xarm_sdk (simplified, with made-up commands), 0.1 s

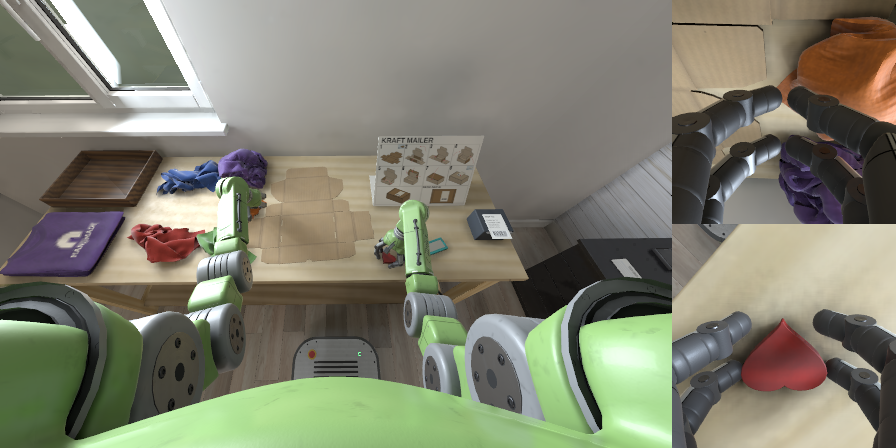R 448 -202 820, -19 17 -97, 68 73 0, 38, tips 18 -28 146, 18 26 146, -18 36 146, -18 -37 147. L 689 330 870, 48 3 -88, -7 100 0, 3, tips 18 9 147, 18 -9 147, -18 -9 146, -18 9 146. Base. Head 0 58. Camera 102 0 1635, 53 0 -85, -1 -100 0
right.set_servo_cartesian([448.4, -202.4, 820.0, -179.9, -14.7, 136.9])
right.set_gripper_position(256)
right.move_thumb(18.4, -27.7, 145.9)
right.move_index(18.4, 26.3, 146.0)
right.move_middle(-18.4, 35.9, 146.4)
right.move_ring(-18.4, -36.8, 146.5)
left.set_servo_cartesian([688.6, 330.1, 869.8, -179.9, 28.4, -175.9])
left.set_gripper_position(19)
left.move_thumb(18.4, 9.4, 146.9)
left.move_index(18.4, -9.4, 146.9)
left.move_middle(-18.4, -9.3, 146.5)
left.move_ring(-18.4, 9.2, 146.2)
base.move(0.0, 0.0, 0.0)
head.move(-0.5, 58.0)

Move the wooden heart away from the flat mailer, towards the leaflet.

right.set_servo_cartesian([447.2, -202.0, 820.5, -179.8, -15.1, 136.8])
right.set_gripper_position(326)
right.move_thumb(18.4, -32.3, 146.9)
right.move_index(18.4, 32.3, 147.0)
right.move_middle(-18.4, 29.9, 146.4)
right.move_ring(-18.4, -30.2, 146.6)
left.set_servo_cartesian([689.0, 330.0, 869.6, -179.9, 28.4, -175.9])
left.set_gripper_position(17)
left.move_thumb(18.4, 9.3, 146.9)
left.move_middle(-18.4, -9.6, 146.9)
left.move_ring(-18.4, 9.7, 146.0)
